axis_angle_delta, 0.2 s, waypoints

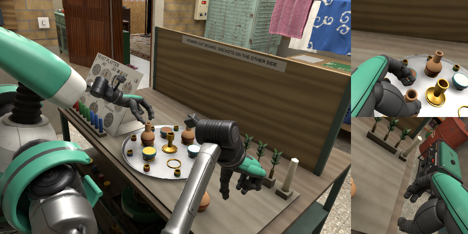R 417 -422 191, 0 0 -100, 99 -14 0, 36, tips 15 21 124, 23 72 125, 6 73 125, -10 40 66, -22 39 59. L 526 89 134, 24 -63 -73, -94 -33 -3, 35, tips 15 -22 124, 23 -71 125, 6 -72 125, -10 -40 66, -22 -39 60. Base. Camera -29 -672 620, 61 65 -45, 75 -65 7

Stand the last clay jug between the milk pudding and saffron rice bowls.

right position: 1.2 4.4 -1.8; rotation: 0.00 0.00 1.00 4.5; gripper: 3.6; thumb: 0.0 0.0 0.0; index: 0.0 -0.1 0.0; middle: -0.1 -0.1 0.0; ring: 0.0 0.0 -0.1; little: 0.0 0.0 0.0
left position: -1.5 2.2 1.0; rotation: 0.96 0.23 -0.17 2.9; gripper: 2.0; thumb: 0.1 -1.5 -0.3; index: -0.1 0.7 -0.1; middle: 0.0 0.7 -0.2; ring: 0.0 0.0 -0.2; little: 0.1 0.0 -0.2
base: 0.0 0.0 0.0
